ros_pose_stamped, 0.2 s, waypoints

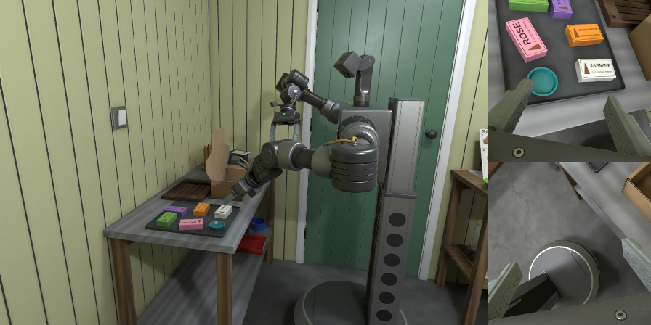R 362 29 285, 7 43 -90, 90 -42 -14, 110. L 468 390 138, 65 -37 -67, -35 -92 17, 79. Base. Camera 148 1344 522, 28 -93 -25, -96 -29 0
right_pose: {position: {x: 0.3615, y: 0.0288, z: 0.2848}, orientation: {x: -0.830, y: -0.510, z: -0.146, w: 0.172}}
right_gripper: {position: 0.1100}
left_pose: {position: {x: 0.4683, y: 0.3900, z: 0.1379}, orientation: {x: 0.904, y: -0.130, z: 0.380, w: 0.148}}
left_gripper: {position: 0.0785}
base: {forward: 0.0000, left: 0.0000, turn_left: 0.000}

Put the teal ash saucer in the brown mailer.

right_pose: {position: {x: 0.3615, y: 0.0279, z: 0.2849}, orientation: {x: -0.830, y: -0.510, z: -0.146, w: 0.173}}
left_pose: {position: {x: 0.4858, y: 0.3899, z: 0.1190}, orientation: {x: 0.932, y: -0.130, z: 0.321, w: 0.110}}
base: {forward: -0.0001, left: 0.0000, turn_left: 0.001}
